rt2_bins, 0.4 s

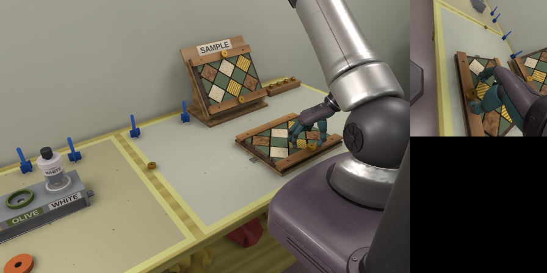R 379 -246 54, 0 -1 -100, 63 77 0, 62, tips 15 13 123, 24 89 125, 6 90 126, -10 40 65, -21 39 59. Base. Camera -135 464 610, 72 -45 -53, -55 -83 -4

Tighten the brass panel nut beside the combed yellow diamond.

0 127 128 128 128 128 128 66 122 137 131 128 128 128 128 128 128 128 128 128 128 128 128 127 128 128
